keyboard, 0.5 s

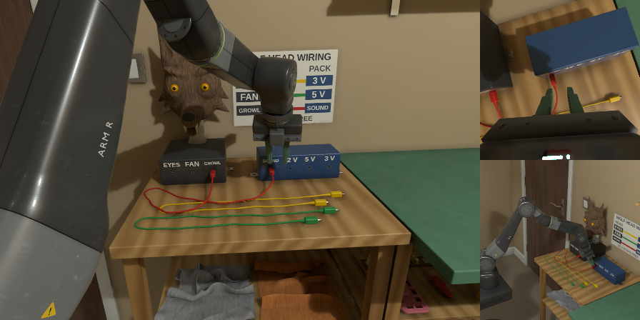R 88 261 720, 6 92 38, 99 0 -15, 28. Camera 347, -1 34 94, 100 3 0

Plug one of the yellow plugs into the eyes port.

> d28 f2 s33 i2 e29 l1
